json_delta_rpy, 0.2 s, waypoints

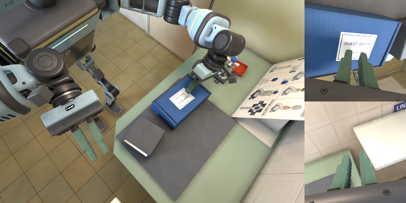R 574 -202 316, 91 -28 -32, -30 -95 -1, 15. L 618 172 133, -12 -43 -90, -17 -88 44, 13. Base. Camera 686 -175 672, -25 35 -90, 78 63 3

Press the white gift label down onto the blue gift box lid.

{"right": {"position": {"x": 0.0, "y": 0.1, "z": -0.1}}, "left": {"position": {"x": 0.5, "y": 2.0, "z": 7.9}}, "base": {"forward": 0.1, "left": 0.0, "turn_left": 0.0}}
